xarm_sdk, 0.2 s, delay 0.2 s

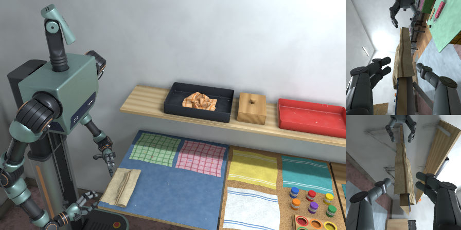R 169 -113 770, 52 85 -2, 4 0 100, 52, tips 0 -35 145, 12 34 147, -12 34 147. L 167 99 769, 53 -84 -2, -3 0 -100, 53, tips 0 36 145, 12 -34 147, -12 -34 147. Base. Camera 759 -1010 1975, -19 80 -56, 97 24 2
right.set_servo_cartesian([169.0, -112.6, 770.0, 90.9, -1.8, 148.4])
right.set_gripper_position(352)
right.move_thumb(0.0, -35.1, 145.5)
right.move_index(11.5, 34.3, 146.6)
right.move_middle(-11.5, 34.1, 146.5)
left.set_servo_cartesian([166.6, 99.4, 769.1, -91.3, -1.6, -147.6])
left.set_gripper_position(355)
left.move_thumb(0.0, 35.5, 145.4)
left.move_index(11.5, -34.3, 146.7)
left.move_middle(-11.5, -34.3, 146.6)
base.move(0.0, 0.0, 0.0)

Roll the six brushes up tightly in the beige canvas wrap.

right.set_servo_cartesian([197.6, -114.8, 768.2, 90.8, -1.7, 150.1])
right.set_gripper_position(351)
right.move_thumb(0.0, -34.2, 145.5)
right.move_index(11.5, 33.6, 146.5)
right.move_middle(-11.5, 33.4, 146.5)
left.set_servo_cartesian([191.9, 97.7, 763.2, -91.2, -1.5, -149.3])
left.set_gripper_position(353)
left.move_thumb(0.0, 35.5, 145.7)
left.move_index(11.5, -33.9, 146.7)
left.move_middle(-11.5, -33.9, 146.6)
